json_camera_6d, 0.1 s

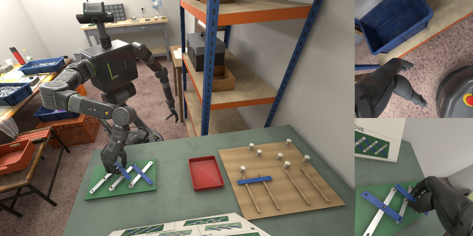R -229 204 645, 7 77 64, -58 55 -60, 12, tips 16 32 125, 21 60 126, 4 58 126, -12 55 122, -27 55 109. L -64 28 1717, -45 79 41, -87 -29 -40, 96, tips 15 12 123, 21 -106 124, 4 -106 125, -13 -107 122, -28 -104 102. Base. Camera 1472, -6 -76 -65
{"right": {"position": [-0.229, 0.204, 0.645], "rotation": [0.813, 0.331, -0.480, -0.579, 0.553, -0.600], "gripper": 0.012, "thumb": [0.016, 0.032, 0.125], "index": [0.021, 0.060, 0.126], "middle": [0.004, 0.058, 0.126], "ring": [-0.012, 0.055, 0.122], "little": [-0.027, 0.055, 0.109]}, "left": {"position": [-0.064, 0.028, 1.717], "rotation": [0.198, 0.535, -0.822, -0.869, -0.292, -0.400], "gripper": 0.096, "thumb": [0.015, 0.012, 0.123], "index": [0.021, -0.106, 0.124], "middle": [0.004, -0.106, 0.125], "ring": [-0.013, -0.107, 0.122], "little": [-0.028, -0.104, 0.102]}, "base": [0.000, 0.000, 0.000]}

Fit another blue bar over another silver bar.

{"right": {"position": [-0.228, 0.208, 0.645], "rotation": [0.813, 0.334, -0.477, -0.579, 0.553, -0.599], "gripper": 0.000, "thumb": [0.015, 0.042, 0.123], "index": [0.021, 0.054, 0.124], "middle": [0.004, 0.056, 0.125], "ring": [-0.012, 0.053, 0.121], "little": [-0.027, 0.055, 0.109]}, "left": {"position": [-0.063, 0.028, 1.717], "rotation": [0.199, 0.537, -0.820, -0.868, -0.292, -0.402], "gripper": 0.096, "thumb": [0.015, 0.012, 0.123], "index": [0.021, -0.106, 0.124], "middle": [0.004, -0.106, 0.125], "ring": [-0.013, -0.107, 0.122], "little": [-0.028, -0.104, 0.102]}, "base": [0.001, 0.000, 0.001]}
